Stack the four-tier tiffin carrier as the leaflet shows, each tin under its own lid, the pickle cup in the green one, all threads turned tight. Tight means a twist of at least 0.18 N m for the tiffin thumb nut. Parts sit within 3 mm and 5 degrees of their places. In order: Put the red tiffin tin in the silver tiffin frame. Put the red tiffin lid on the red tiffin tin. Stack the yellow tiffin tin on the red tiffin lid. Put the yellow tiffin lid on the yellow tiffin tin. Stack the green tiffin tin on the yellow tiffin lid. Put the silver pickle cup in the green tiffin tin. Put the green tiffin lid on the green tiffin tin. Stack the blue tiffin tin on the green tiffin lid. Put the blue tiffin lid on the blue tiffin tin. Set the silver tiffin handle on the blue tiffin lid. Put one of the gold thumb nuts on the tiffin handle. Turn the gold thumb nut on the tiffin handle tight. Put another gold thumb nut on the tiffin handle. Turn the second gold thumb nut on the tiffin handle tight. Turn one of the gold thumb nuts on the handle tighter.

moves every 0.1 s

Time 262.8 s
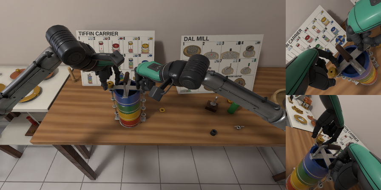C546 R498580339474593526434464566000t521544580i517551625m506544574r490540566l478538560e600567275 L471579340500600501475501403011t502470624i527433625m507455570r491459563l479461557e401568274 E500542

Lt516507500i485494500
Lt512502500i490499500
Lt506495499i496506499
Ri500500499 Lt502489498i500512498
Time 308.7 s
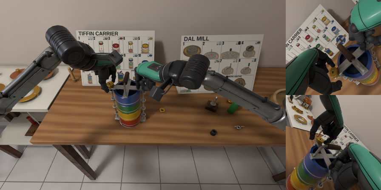C546 R498580339474593526434464566000t521544580i517551625m506544574r490540566l478538560e600567275 L470579341500600501475501403025t515481624i515426626m506457574r490460566l479461559e401568274 E500542

R502508501 L500498501
R502500501 L500493501
R504491499 L501484501
R510483492i500501500 L501474501
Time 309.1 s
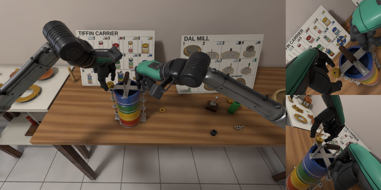C546 R499579338476594524434466566000t521544580i517547624m506544574r490540566l478538560e600566275 L470576341500600501475501403025t515481624i515425626m506457574r490460566l478461560e401567274 E500542

R517478484i500501500 L500469500
R523478477 L500471499
R524480476i500501500 L500479499
R519485480i500501500 L500490500
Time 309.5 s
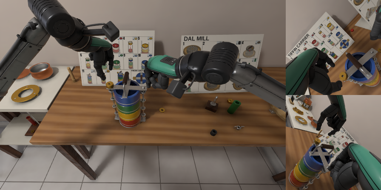C546 R507570330476594525434465566000t521544580i518545624m506544574r490540566l478538560e608561269 L470564341500600501475501403025t515481624i515425626m506457574r490460566l478461560e403563279 E500542

R512490488
R505496495i500501500
R501499499
Ri500501500
